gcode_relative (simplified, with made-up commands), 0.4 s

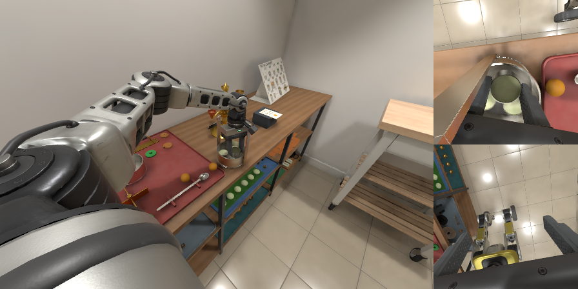R 369 -163 1253, 0 0 -100, 0 -100 0, 110. L 520 367 880, -3 -8 -100, -93 35 0, 42. Base. Head 45 38. Camera 101 61 1311, 56 56 -62, 71 -71 0

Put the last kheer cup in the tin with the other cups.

T2 G91 G1 X-0.1 Y-0.2 Z-36.4 A0.0 B0.0 C0.0 S40.5
